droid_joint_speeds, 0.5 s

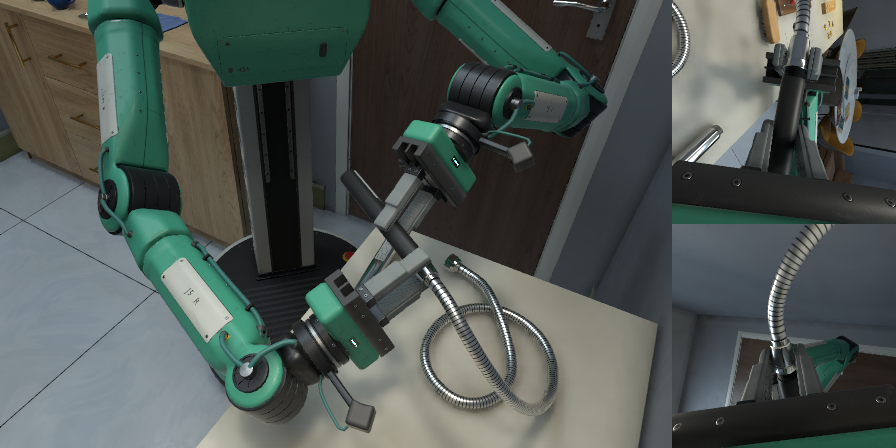R joints 53 4 -38 47 -34 81 -9, 700 54 189, -23 89 40, 1 42 -91, 23. L joints 52 38 -49 114 62 -55 77, 622 48 185, 48 -71 -52, 1 -58 81, 23. Torso joints 641. Camera 1063 -138 605, -73 19 -66, 25 97 1

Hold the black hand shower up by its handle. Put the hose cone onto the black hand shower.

[0.31, 0.35, -0.48, 0.47, -0.54, -0.38, 0.63, 1.00, -0.01, 0.00, 0.00, 0.01, -0.01, 0.00, 0.02, 1.00, 0.000]
